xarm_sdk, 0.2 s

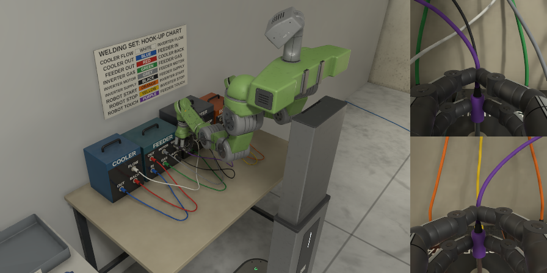R 581 -370 139, 0 0 -100, -1 100 0, 0, tips 19 -5 144, 18 4 142, -18 12 145, -18 -13 146. L 576 14 138, -1 0 -100, -1 100 0, 0, tips 19 2 146, 18 -8 147, -18 -13 145, -18 12 145. Base. Camera -582 1122 1227, 57 -62 -53, -74 -68 1
right.set_servo_cartesian([581.4, -370.1, 138.7, 179.9, -0.1, -179.5])
right.set_gripper_position(0)
right.move_thumb(18.5, -5.5, 143.6)
right.move_index(18.4, 3.9, 142.1)
right.move_middle(-18.4, 11.9, 145.1)
right.move_ring(-18.4, -12.7, 145.6)
left.set_servo_cartesian([576.4, 13.9, 137.9, 179.7, -0.4, -179.2])
left.set_gripper_position(0)
left.move_thumb(18.8, 2.4, 145.7)
left.move_index(18.4, -7.6, 147.4)
left.move_middle(-18.4, -13.4, 145.3)
left.move_ring(-18.4, 11.5, 145.2)
base.move(0.0, 0.0, 0.0)

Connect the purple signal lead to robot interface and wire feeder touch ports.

right.set_servo_cartesian([596.4, -370.1, 140.4, 180.0, 0.1, -179.5])
right.move_thumb(18.4, 14.6, 130.9)
right.move_index(18.4, -23.8, 124.1)
right.move_middle(-18.4, -26.0, 121.1)
right.move_ring(-18.4, 26.2, 120.6)
left.set_servo_cartesian([590.2, 14.8, 140.3, 179.8, -0.1, -179.1])
left.move_thumb(18.3, -24.4, 127.0)
left.move_index(18.4, 32.7, 117.8)
left.move_middle(-18.4, 23.9, 121.7)
left.move_ring(-18.4, -25.0, 121.7)
base.move(0.0, 0.1, 0.0)
